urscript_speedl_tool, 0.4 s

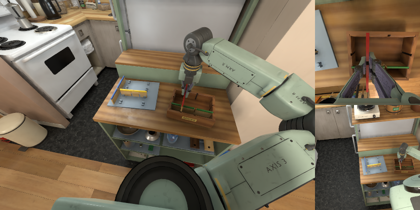R 139 398 418, 3 100 8, 96 -1 -29, 5. Camera 514, 0 77 64, 100 0 0

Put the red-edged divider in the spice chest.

speedl(in_tool([-0.006, 0.001, 0.024, 0.00, -0.01, 0.00]), a=5)
rq_move(255)
